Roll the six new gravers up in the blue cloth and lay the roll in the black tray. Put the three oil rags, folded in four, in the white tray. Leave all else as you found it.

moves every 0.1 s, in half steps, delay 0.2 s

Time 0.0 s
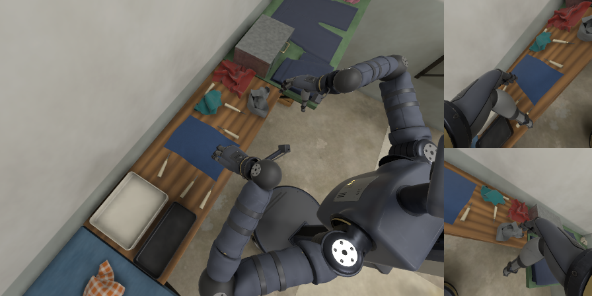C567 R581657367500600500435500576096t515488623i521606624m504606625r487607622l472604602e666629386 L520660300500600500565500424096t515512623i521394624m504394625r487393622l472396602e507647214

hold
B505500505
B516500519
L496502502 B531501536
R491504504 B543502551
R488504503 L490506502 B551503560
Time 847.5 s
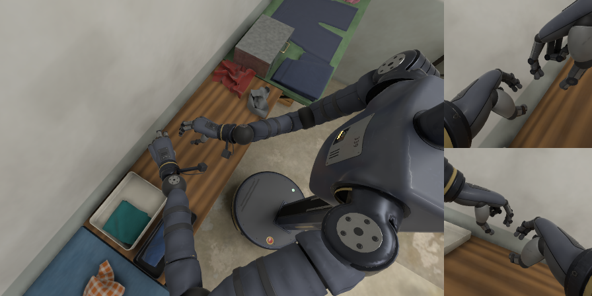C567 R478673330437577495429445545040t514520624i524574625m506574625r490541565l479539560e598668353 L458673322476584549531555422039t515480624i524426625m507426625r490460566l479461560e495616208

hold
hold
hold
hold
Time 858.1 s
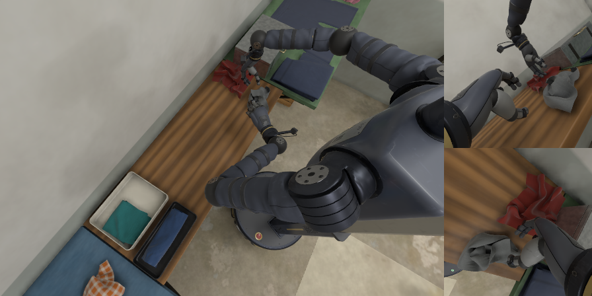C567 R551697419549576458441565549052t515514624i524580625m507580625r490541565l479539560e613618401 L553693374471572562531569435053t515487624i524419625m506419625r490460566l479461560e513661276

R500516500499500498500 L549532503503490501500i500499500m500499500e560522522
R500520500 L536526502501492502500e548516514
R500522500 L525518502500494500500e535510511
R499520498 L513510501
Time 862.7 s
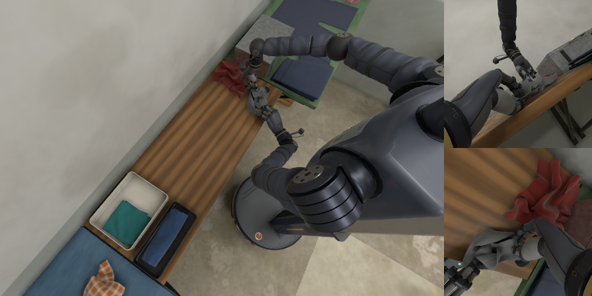C567 R555703415551574457443567548006t515538623i523559625m506558625r490540565l479539559e615622401 L568709387452547574526588460011t515467624i524442626m506440625r490460566l479461560e549668291

Rt499497502i501501501m500499501r500500501l500500501 L500502500t500497501m500505500
Rt500501502i500497501m500497501 Lt500497500i500506499m500505500
R500500500t500501501i500497500m500497501 Lt500496500i500507499m500505500
Rt500504500i500495500m500495500 Lt500495500m500505500
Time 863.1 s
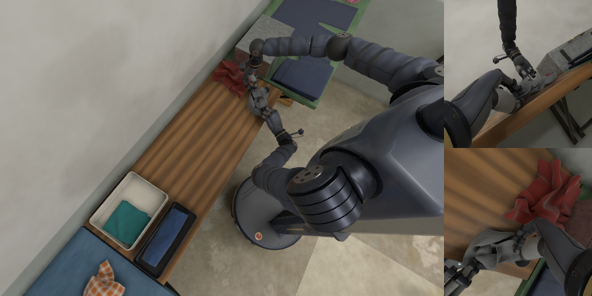C567 R555703415551574457443567548003t515539624i524558625m506556625r490540566l478539559e615622401 L567710387452547574526588460002t515463624i524448626m506446625r490460566l479461560e549668291

Rt500506500i500494500m500495500l501500500 Lm500505500
Rm500494500 Lt500494500m500505500
Rt500506499i500493499m500494499 Lt500492499i499503499
Rt501508497i499495498m500495497 Lt501488496i498505498m500505497r500500499l500500499
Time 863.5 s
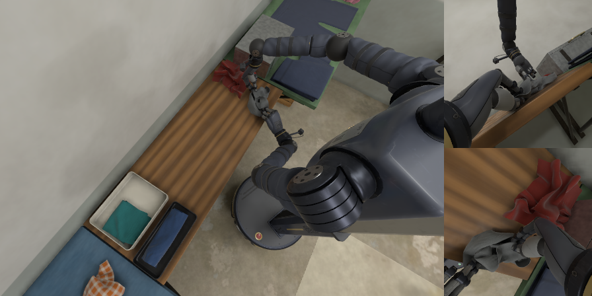C567 R555703415551574457443567548000t515541626i524553626m506552627r490540566l479539559e615622401 L568710387452547574526588460000t515462626i525450625m506450627r490460566l479461560e549668291

Rt501519494i497490496m499490495r500501498l500500498 Lt502480492i497509496m499510494r500500497l500500497
Rt502528490i496488495m498487493r500500497 Lt503473489i495513495m498513492l501500497
Rt503529489i496488495m498487493l501500497 Lr500500497
R500500500t503529489r500500497 Lr500500497l501499497
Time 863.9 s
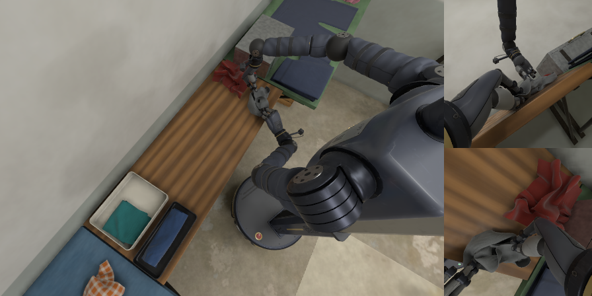C567 R555703415551574457443567548000t515542626i524549625m506546624r490540564l479539558e615622401 L568710387452547574526588460000t515461625i524451625m509450626r490460564l479461557e549668291

Ri496488495m499492496r500500497l501501498
Rr500500497l500500498 Lr500500497l500500498
Rr500500497l500500498 Lr500500497l500500498
Rl500500498 Ll500500498
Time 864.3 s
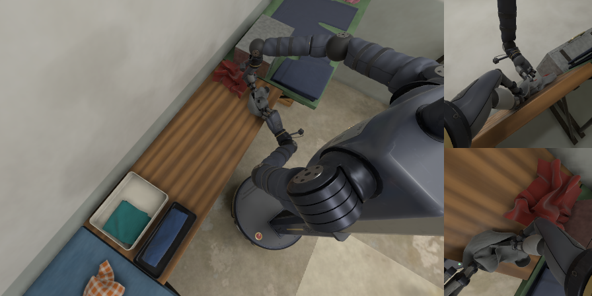C567 R555703415551574457443567548000t515544625i526549625m505544623r490540561l479540555e615622401 L568710387452547574526588460000t515461625i523451625m509450626r490460561l479460555e549668291

Ri494489495r500501497l500501498 Lr500499497l500499498
Rl500501498 Ll500499498
Rl500501498
Rr499501499 Lr500499499l500499499
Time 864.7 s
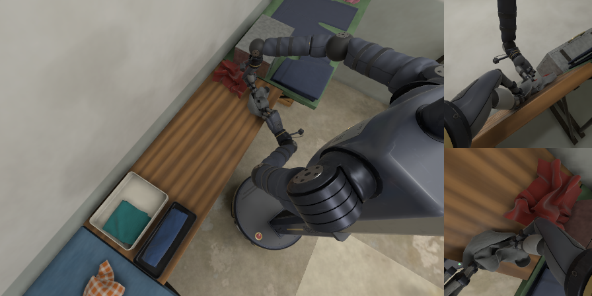C567 R555703415551574457443567548000t514546625i525550626m504544624r490541558l479541553e615622401 L567710387452547574526588460000t515461625i522451625m509450626r490459557l479459552e549668291

Rl500501499
Rr500501499 Lr499499499
R500498500501500502500r500501499e502492504 Lr499499499
R499490498504496505500r500502499 L501492497r499498499
R497480497508492509500 L502482495
R497474493511488515500 L501474493
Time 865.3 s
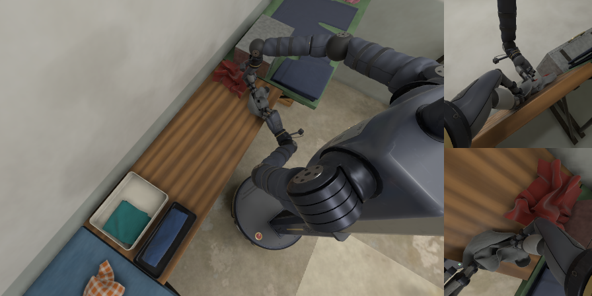C567 R555703415551575457443566548000t514547625i524550626m504544624r490542556l478542551e616620402 L567710387452547574526588460000t514461625i522451625m508450626r490458556l478458551e549668291

R497466493515486520500 L503468492501500502500
R496462491516484522500 L502464490
R496460491514482522500 L502460490
R498460490512482523500 L501462491
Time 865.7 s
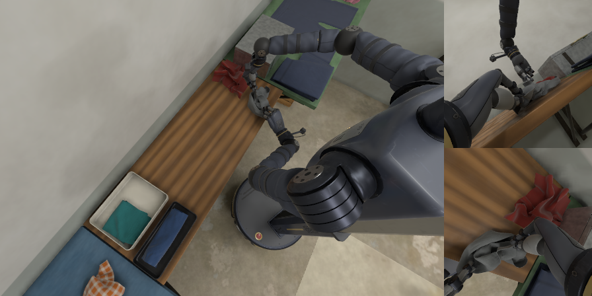C567 R554697414544585470430553548000t514547625i524550626m504544624r490543556l478542551e626616406 L568704385452547574525588460000t514461625i522451625m508450626r489457556l478458551e545669288

R498462490512482523500 L502464490
R497466488512484523500e541482511 L502466488
R497468488509484522500 L502466488
R500470489509482520500 L500468489
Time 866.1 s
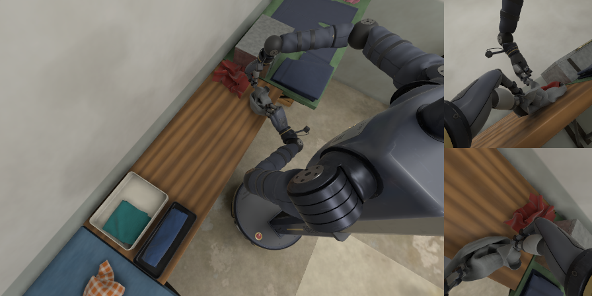C567 R553689412531594485416535542000t514547625i524550626m504544624r490543556l478542551e637612409 L569695383452547574525588460000t514461625i522451625m508450626r489457556l478458551e541669285

R499472492509482520500 L500470489e484498498
R498474490507482521500 L500472489503500501500
R498474490504482520500 L500472489
R498472490504482520500 L499470487503498501500
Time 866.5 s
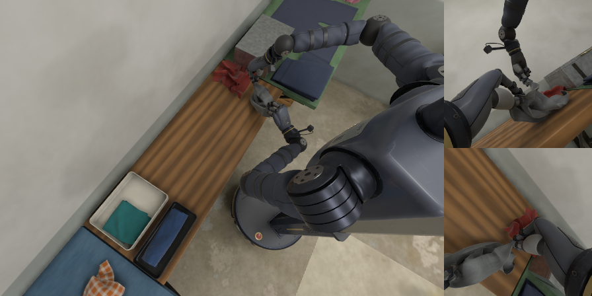C567 R552682410517598495407518531000t514547625i524550626m504544624r490543556l478542551e645611410 L569688380452547574525588461000t514461625i522451625m508450626r489457556l478458551e537669284

R497472488505482522500 L499470487503498501500
R497474488505482522500 L499472487503500501500
R498476490502482521500 L499472487503500501500
R498474490502482521500 L499470487503498503500
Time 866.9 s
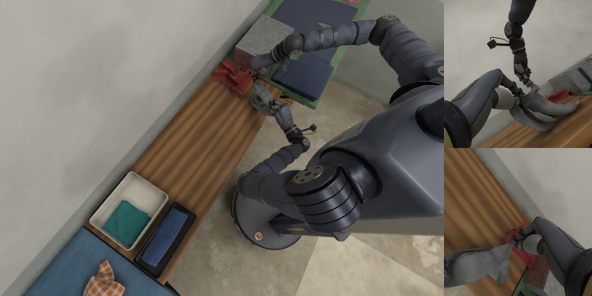C567 R550676408501600500402501518000t514547625i524550626m504544624r490543556l478542551e653610410 L569682378451545575525589462000t514461625i522451625m508450626r489457556l478458551e535669282

R498474490502480521500 L499470487
R497474488501480522500 L500468485
R495472489498480520500 L500468485503500501500e488496498
R494472487498480520500 L500466485503498503500
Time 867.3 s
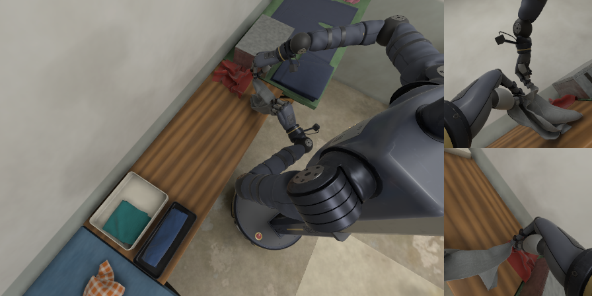C567 R549670406485599501401485503000t514547625i524550626m504544624r490543556l478542551e659609409 L568675375450543575524590464000t514461625i522451625m508450626r489457556l478458551e533669281

R494470487499480522500 L500466485
R498468486497480523500 L501462482503498501500
R497464484495478524500 L499458478503498501500
R498464479496476526500 L501456476503498501500
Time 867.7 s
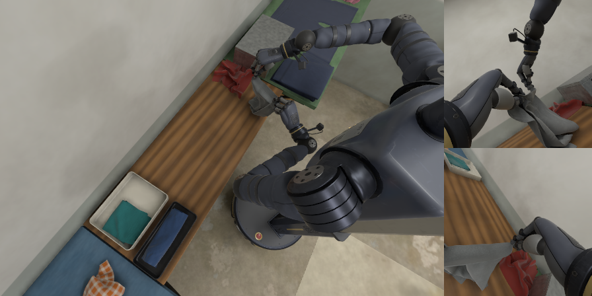C567 R548663403469595496406469489000t514547625i524550626m504544624r490543556l478542551e663609408 L568667371449542575523591465000t514461625i522451625m508450626r489457556l478458551e532668280

R498464479494474527500 L501454478503496501500e496500500
R497462477493474525500 L501454478
R497462477491476524500 L501454478503496503500
R498464479491476524500 L501456478
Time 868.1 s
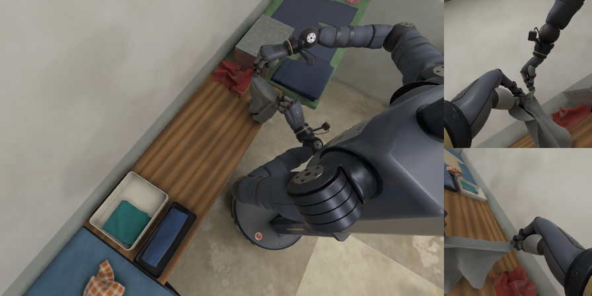C567 R547655398453587485417451474000t514547625i524550626m504544624r490543556l478542551e666617405 L569657366447540575523592467000t514461625i522451625m508450626r489457556l478458551e531668279

R498466479492478521500 L501458478503498501500
R498470481493482518500 L500464480503496501500
R498476486491484515500e489516496 L502468484e502500506
R499480487492486512500 L502476488501498502500
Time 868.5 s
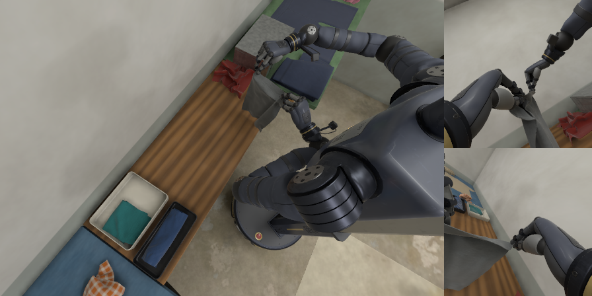C567 R546646393443577471432436465000t514547625i524550625m504544624r490543556l478542551e665625402 L569648361445538574523592469000t514461625i522451625m508450626r489457556l478458551e532669278

R499486492495490509500 L501484491
R499494494 L500492496
L499496498
hold
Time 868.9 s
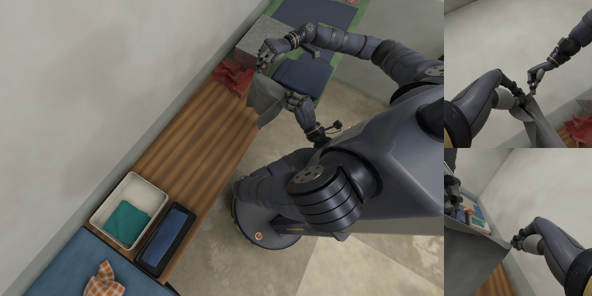C567 R546642391440571462440429462000t514547625i524550625m504544624r490543556l478542551e663627402 L569643359444538574523593470000t514461625i522451625m508450626r489457556l478458551e532669279

L500500500
hold
hold
B500500504
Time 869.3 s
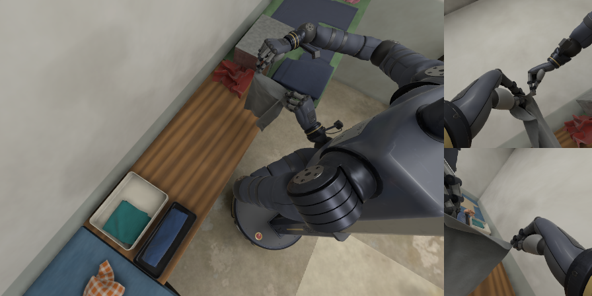C567 R546642390440571462440429462000t514547625i524550625m504544624r490543556l478542551e663627402 L569643359444537574523593470000t514461625i522451625m508450626r489457556l478458551e532669279

B500500515
B500500532
R495500498 B500500548
L495500498 B500500559
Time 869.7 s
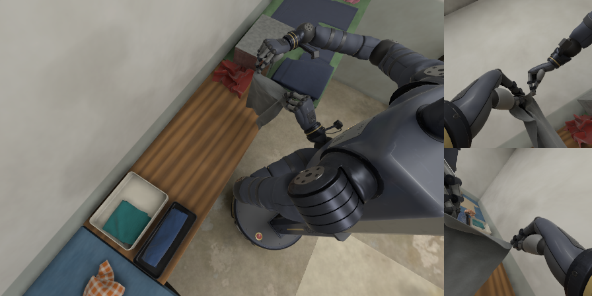C567 R543642388441570460442429461000t514547624i524550625m504544624r490543556l478542551e658627404 L567643358441537572523593471000t514461625i522451625m508450626r489457556l478458551e533669275

B500500564
R499500498 L499500498 B500500566
B500500563
B500500554
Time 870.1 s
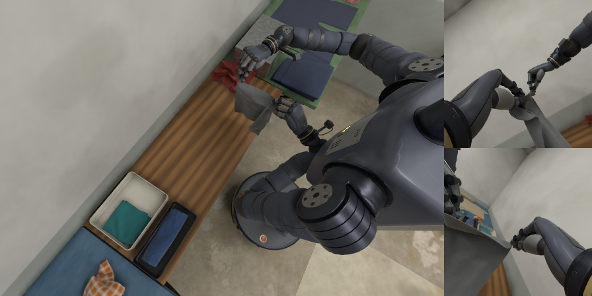C567 R523642374450571450450429450000t514547624i524550625m504544624r490543556l478542551e633627411 L553643348429537560529593476000t514461625i522451625m508450626r489457556l478458551e535669260

B500500542
B500500527
B500500511
R504500505 L503500503
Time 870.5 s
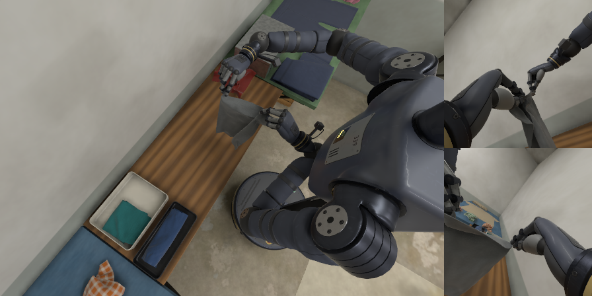C567 R510642359458571443458429443000t514547624i524550625m504544624r490543556l478542551e615627413 L544643338421537549532593480000t515461625i522451625m508450626r489457556l478458551e539669250

hold
hold
R499498498
hold
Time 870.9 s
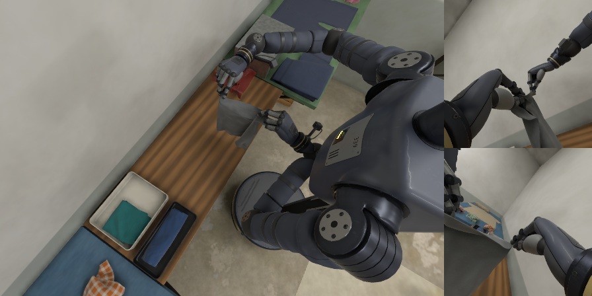C567 R510642359458571443459429443000t514547624i524550625m504544624r490543556l478542551e615627413 L544643338421537548532593481000t515461625i522451625m508450626r489457556l478458551e539669251

hold
hold
hold
hold
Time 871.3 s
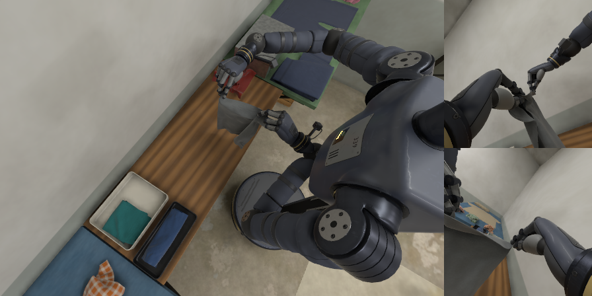C567 R510642359458571443458429443000t514547624i524550625m504544624r490543556l478542551e615627413 L544643338421537548532593481000t515461625i522451625m508450626r489457556l478458551e539669251

hold
hold
hold
hold
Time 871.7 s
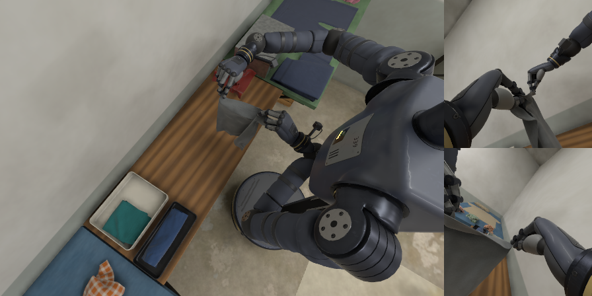C567 R510642359458571443458429443000t514547624i524550625m504544624r490543556l478542551e615627413 L544643338421537548532593481000t515461625i522451625m508450626r489457556l478458551e539669251

hold
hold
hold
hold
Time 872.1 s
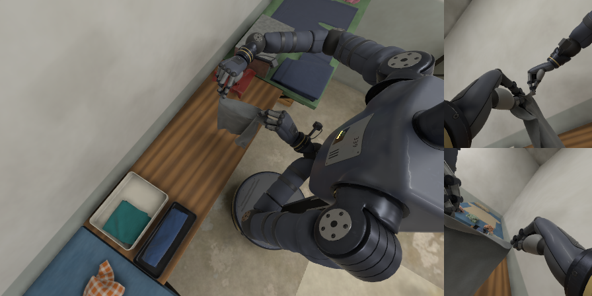C567 R510642359458571443458429443000t514547624i524550625m504544624r490543556l478542551e615627413 L544643338421537548532593481000t515461625i522451625m508450626r489457556l478458551e539669251

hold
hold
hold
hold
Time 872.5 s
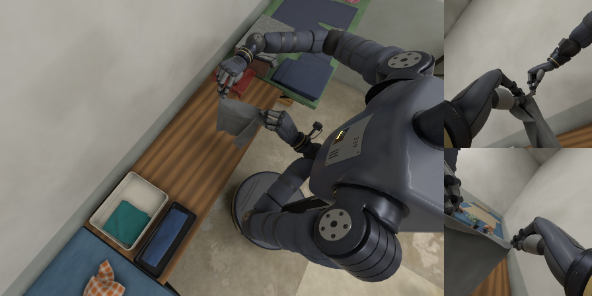C567 R510642359458571443458429443000t514547624i524550625m504544624r490543556l478542551e615627413 L544643338421537548532593481000t515461625i522451625m508450626r489457556l478458551e539669251

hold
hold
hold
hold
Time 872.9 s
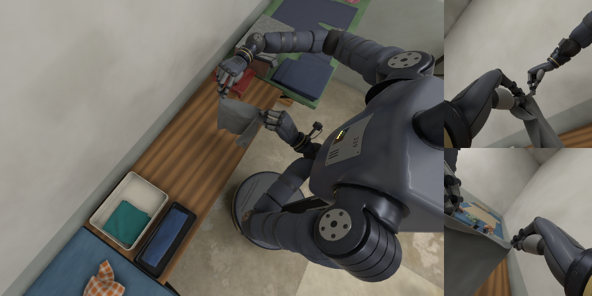C567 R510642359458571443458429443000t514547624i524550625m504544624r490543556l478542551e615627413 L544643338421537548532593481000t515461625i522451625m508450626r489457556l478458551e539669251

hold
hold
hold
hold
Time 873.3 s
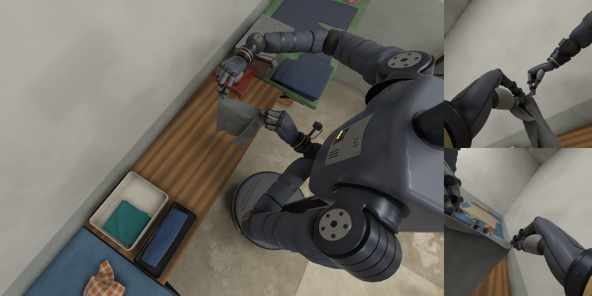C567 R510642359458571443458429443000t514547624i524550625m504544624r490543556l478542551e615627413 L544643338421537548532593481000t515461625i522451625m508450626r489457556l478458551e539669251

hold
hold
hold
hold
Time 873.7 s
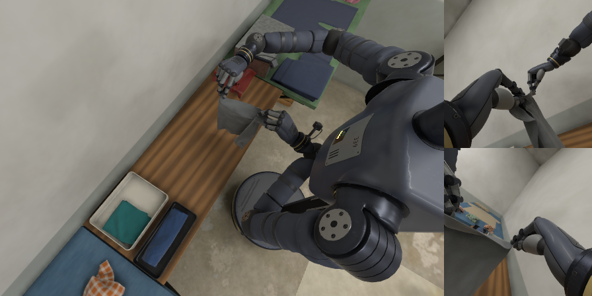C567 R510642359458571443458429443000t514547624i524550625m504544624r490543556l478542551e615627413 L544643338421537548532593481000t515461625i522451625m508450626r489457556l478458551e539669251

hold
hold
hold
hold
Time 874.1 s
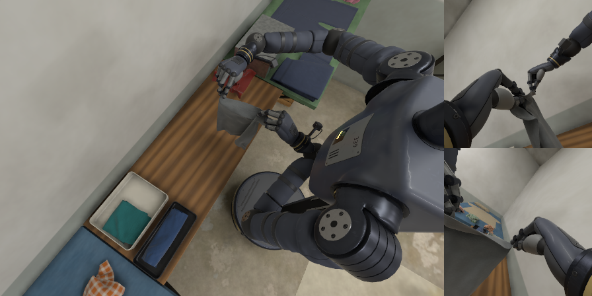C567 R510642359458571443458429443000t514547624i524550625m504544624r490543556l478542551e615627413 L544643338421537548532593481000t515461625i522451625m508450626r489457556l478458551e539669251

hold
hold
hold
L497500499
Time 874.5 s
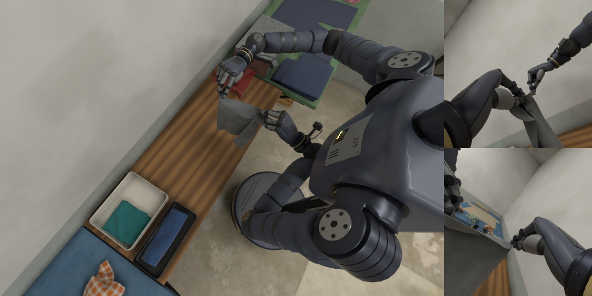C567 R510642359458571443458429443000t514547624i524550625m504544624r490543556l478542551e615627413 L544643338421537548532593481000t515461625i522451625m508450626r489457556l478458551e539669251

R497500503500504500500 L487500490500506500500
R494500507500508500500 L473498479499510498500
R492500506500512500500 L461498471498514496500
R490500507500516500500 L453498466498518496500
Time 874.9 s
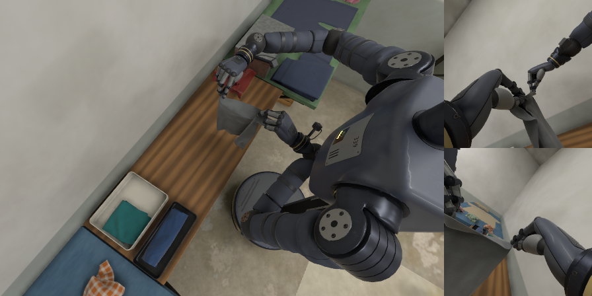C567 R510642360457571444457429444000t514547624i524550625m504544624r490543556l478542551e616627413 L542643337422538550532593479000t515461625i522451625m508450626r489457556l478458551e535668246

R489500511500518500500 L448498466497518497500e428458429
R490500513500518500500 L445500467497518497500e430448428
R490500513500520500500 L444500472497516497500e439446428
R491500510500520500500 L446498475496514495500e448446435
